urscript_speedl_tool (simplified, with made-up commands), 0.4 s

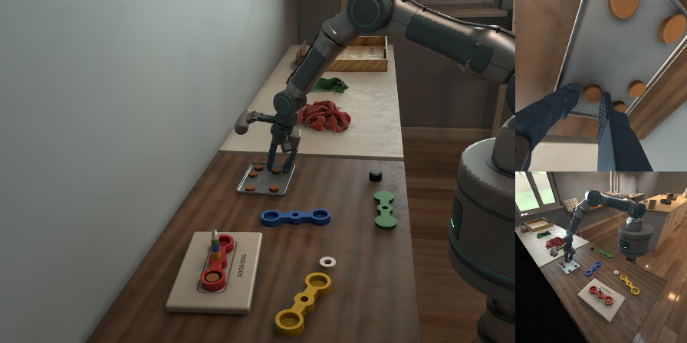R 6 700 1409, -25 95 21, -96 -26 6, 35. Base. Camera 725, -3 45 89, 100 6 0

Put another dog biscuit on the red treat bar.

speedl(in_tool([0.001, 0.001, 0.001, 0.01, 0.00, 0.00]), a=5)
rq_move(187)
set_base([0.000, 0.000, 0.000])
